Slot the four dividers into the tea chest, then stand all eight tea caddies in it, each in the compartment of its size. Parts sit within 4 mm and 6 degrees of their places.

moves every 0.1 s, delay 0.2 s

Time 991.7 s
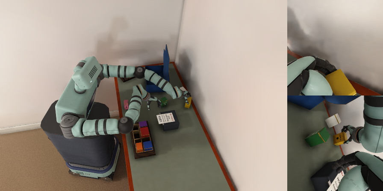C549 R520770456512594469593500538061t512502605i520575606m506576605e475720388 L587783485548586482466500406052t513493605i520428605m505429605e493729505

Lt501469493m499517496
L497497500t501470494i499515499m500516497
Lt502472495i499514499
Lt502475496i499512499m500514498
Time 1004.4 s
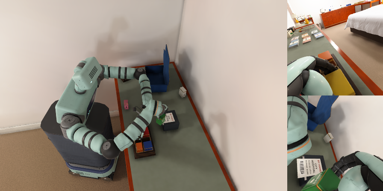C549 R528735415500600499565500576037t513513605i520563605m505563606e462710349 L490780410451587491480500598067t513501604i520422606m506421606e493736509

hold
Rt500518496i499492498m500490497 L499491500
Rm500491497 L499482500
L498475501
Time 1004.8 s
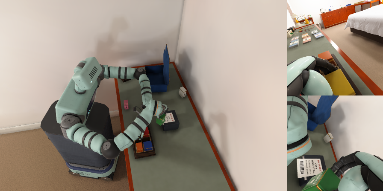C549 R528735415500600499565500576037t513513605i521563606m505563606e462710349 L490780410451587491480500598066t513500604i520421606m505421606e493736509

R498498500t501521496i499492499m500490497 L497469502500502500500t500502500i500498500m500498500
R494499502500498500500t502523494i499490498m500488496 L490465504500505500500
R488500503500495500500t502524494 L480465507500506500500
R480502505500490499500 L468476512500507500500
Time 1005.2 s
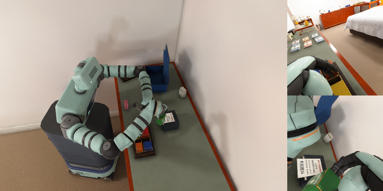C549 R528735415500600499564500577037t512513604i520563605m505563605e462710349 L489768411451587492482500598068t513501604i520420606m505420606e493731509

R472503508500486499500t502523495 L458488516500508500500e498491513
R468504509500484500500t502522495 L454495518500508500500e498494513
R467504509499483500500 L453499518500508501500e498497511
R467505509499482500500t502521496i499491499m499489497 L453501518500508501500e499500509
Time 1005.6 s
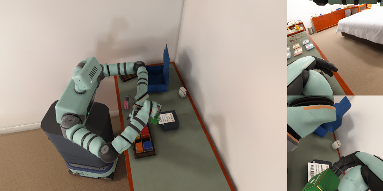C549 R518737418502600500550500586037t512513604i520563605m506563605e460712346 L474760416451587497493500600070t513502604i520420606m505420606e493724513

R467505509500482500500t502520496 L454501518500507500500
R467506509500483500500m499490497 L456502517500507500500
R467506509500483500500t502519496i499492498 L459501515500507501500
R467507509500482500500t502518497e499507497 L468501512501506501500
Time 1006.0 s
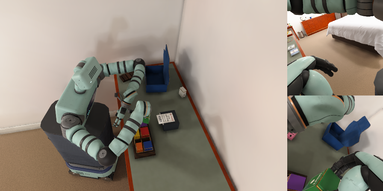C549 R504740421503600499526500597037t512513604i520563606m505563605e458715342 L454760424451587502504500600070t513502604i520420606m505420606e492722518

R469510508500482500500m500491497e500506499 L479500508
R474517507500483500500t502520496m500490497e502514500 L489500503500502501500
R481522505500484500500t502522496i499491499m500489497
R489524503500487500500t502523495 L500499500500500500500
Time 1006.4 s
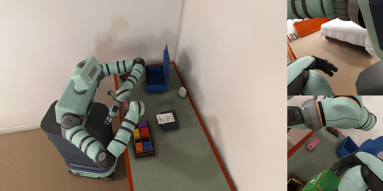C549 R490744425504600500499500600037t513513604i520563605m505562605e457718341 L442761429451587506511500599070t513502604i520420606m505420606e492720518

R496522502500491500500i499490498
R499514501500495500500t501522495
R499507500t501521495
R499502500
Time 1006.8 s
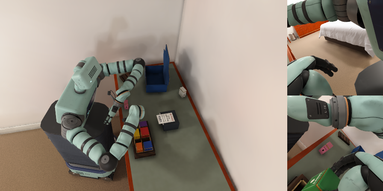C549 R487755426504600501482500598037t513513604i520563606m505563605e458726341 L442761428451587506511500599070t513502604i520420606m505420606e492721518

R499500501
R499499501
hold
R498498500
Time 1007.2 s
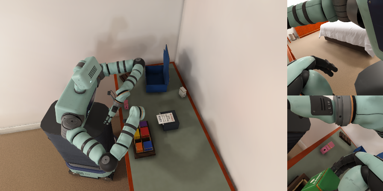C549 R487757426504600501481500598037t513513604i520563605m505563605e458727341 L442761428451587506511500599070t513502604i520420606m505420606e492721518

R492499499500498500500
R487502498500496501500
R491509498
R496516499
R499517500 L499499501
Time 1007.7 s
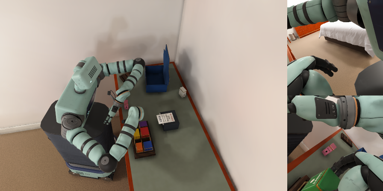C549 R484757425504600501478500598037t513513604i520563605m505563605e457728340 L442761428451587506511500599070t513502604i520420606m505420606e492721518

R499514501
R499510501
R499507501
R499506500
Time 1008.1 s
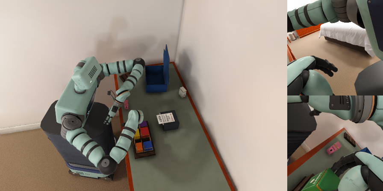C549 R483765425503600501478499598037t513513604i520563605m505563605e456733339 L442761429451587506511500599070t513502604i520420606m505420606e492721518

R498506500
R499506500
hold
Rt503525495m500489497
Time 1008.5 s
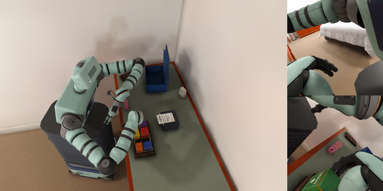C549 R483767425504600501478499598037t512513604i520562605m505562605e456734339 L442761429451587506511500599070t513502604i520420606m505420606e492721518

hold
Rt503524495
R498500500
R498496500
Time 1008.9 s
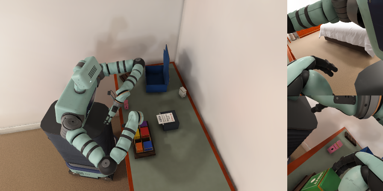C549 R484767425503600501478499598037t511513604i520562605m505562605e456734339 L442761429451587506511500599070t513502604i520420606m505420606e492721518

R498493500
R498490500
hold
R499496501t503522495
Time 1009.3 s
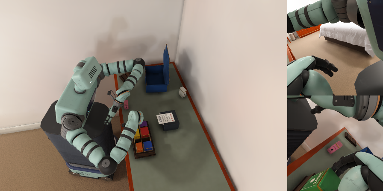C549 R483766425503600501478499598037t512513604i520562605m506562605e456733339 L442761429451587506511500599070t513502604i520420606m505420606e492721518

hold
hold
Rt502522496m499489497
Rm499490497
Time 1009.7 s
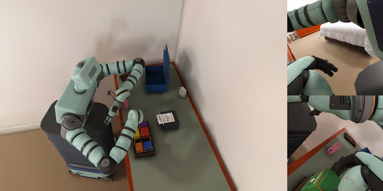C549 R483764425503600501478500598037t513513604i520562605m506562605e456732339 L442761429451587506511500599070t513502604i520420606m505420606e492721518

R498500504500499498500t502521496i499491499
R496502511501497495500
R496504512501497495500
R498506506
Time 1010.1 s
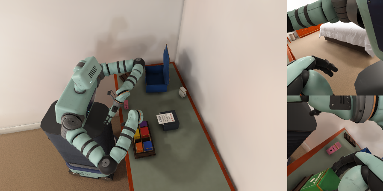C549 R483764426504600501477500597037t513513604i520563605m505562605e457732339 L442761429451587506511500599070t513502604i520420606m505420606e492721518

R499507502t501520496i499491498
R499507500t500519496m500491497
R498507500i499492498
Rt502522495i499491498m500490497
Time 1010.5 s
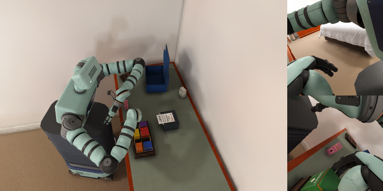C549 R483767429509600503475500597037t513513604i520563606m505562605e458734341 L442761429451587506511500599070t513502604i520420606m505420606e492721518

R499505499t504527494i499490498m500489497
Rt504530493i499488498m500487497
Rt505530492m500487496
R499502499
R499498499t504528493
R499495500t504526494i499488498m499488497
